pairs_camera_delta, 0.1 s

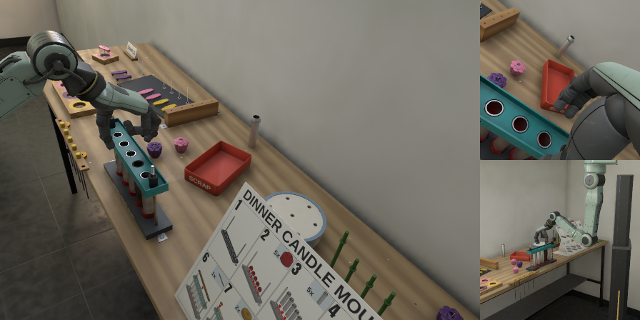R -269 -53 821, -11 78 62, 81 -29 51, 67, tips 19 13 149, 31 99 150, 8 99 150, -13 48 80. Base. Camera 689, 11 -78 -61

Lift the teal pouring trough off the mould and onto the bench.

position x=-1 y=-1 z=+1 rotation rx=-0.3 ry=+0.2 rz=-0.2 grip=+1 thumb thumb_x=+0 thumb_y=+0 thumb_z=+0 index index_x=+0 index_y=+0 index_z=+0 middle middle_x=+0 middle_y=+0 middle_z=+0 ring ring_x=+0 ring_y=+0 ring_z=+0 | base forward=+0 left=+0 turn_left=+0.0
